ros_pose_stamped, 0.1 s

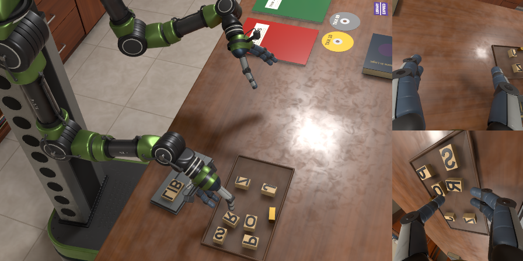R 569 -280 79, 37 -5 -93, -85 37 -36, 47, tips 0 -33 145, 12 32 146, -12 32 147. L 621 188 165, 67 -28 -68, -27 -96 13, 126, tips 0 75 145, 12 -74 147, -12 -74 147. Base. Camera 783 -1061 1359, -21 62 -76, 97 22 -9
right_pose: {position: {x: 0.5686, y: -0.2797, z: 0.0788}, orientation: {x: -0.546, y: 0.815, z: -0.126, w: 0.144}}
right_gripper: {position: 0.0475}
right_thumb: {thumb_x: 0.0000, thumb_y: -0.0329, thumb_z: 0.1452}
right_index: {index_x: 0.0115, index_y: 0.0316, index_z: 0.1465}
right_middle: {middle_x: -0.0115, middle_y: 0.0316, middle_z: 0.1467}
left_pose: {position: {x: 0.6210, y: 0.1877, z: 0.1650}, orientation: {x: 0.912, y: -0.099, z: 0.381, w: 0.112}}
left_gripper: {position: 0.1261}
left_thumb: {thumb_x: 0.0000, thumb_y: 0.0752, thumb_z: 0.1454}
left_index: {index_x: 0.0115, index_y: -0.0741, index_z: 0.1465}
left_middle: {middle_x: -0.0115, middle_y: -0.0741, middle_z: 0.1465}
base: {forward: 0.0000, left: 0.0000, turn_left: 0.000}

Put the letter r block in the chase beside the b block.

right_pose: {position: {x: 0.5938, y: -0.2901, z: 0.0662}, orientation: {x: -0.556, y: 0.830, z: -0.033, w: 0.039}}
right_gripper: {position: 0.0476}
right_thumb: {thumb_x: 0.0000, thumb_y: -0.0331, thumb_z: 0.1452}
right_index: {index_x: 0.0115, index_y: 0.0317, index_z: 0.1465}
right_middle: {middle_x: -0.0115, middle_y: 0.0312, middle_z: 0.1468}
left_pose: {position: {x: 0.6209, y: 0.1877, z: 0.1649}, orientation: {x: 0.912, y: -0.099, z: 0.381, w: 0.112}}
